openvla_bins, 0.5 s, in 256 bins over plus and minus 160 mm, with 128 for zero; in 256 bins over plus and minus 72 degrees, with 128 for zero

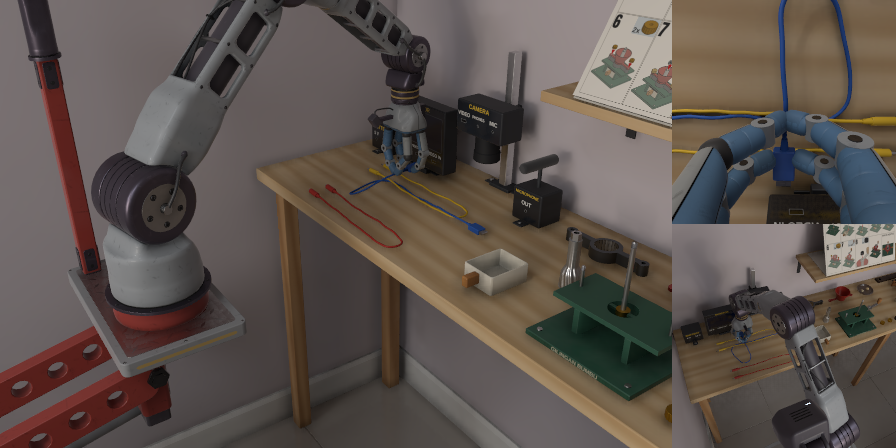R 149 -125 1569, 3 89 45, -56 -36 74, 0, tips 18 -2 146, 18 7 146, -18 14 145, -18 -15 145. Base. Camera 655, -3 -89 -45

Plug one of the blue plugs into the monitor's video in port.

133 129 134 126 127 129 0 128 128 128 128 128 128 128 128 128 128 128 128 128 128 128
